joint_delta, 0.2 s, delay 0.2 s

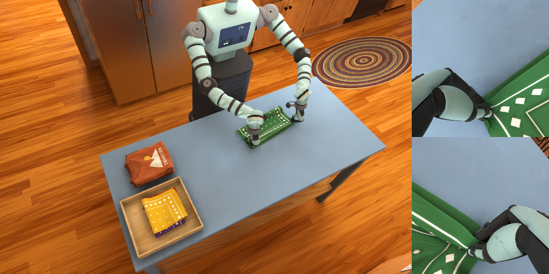R joints 69 23 -53 48 83 -92 66, 604 -129 863, -44 4 -90, 89 -8 -44, 0, tips 13 35 105, 20 41 105, 5 41 106. L joints 62 33 -52 67 85 -100 90, 571 161 863, -41 -14 -90, -85 -29 44, 0, tips 13 -37 105, 14 -45 106, 4 -37 105. Torso joints 281. Base. Camera 1230 -733 2098, -50 26 -82, 42 91 3

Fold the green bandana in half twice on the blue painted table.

R505492500480496509487500t501518492i496489495m499492495 L502495501487496506490501t501481492i502515494m500504497 B500500500
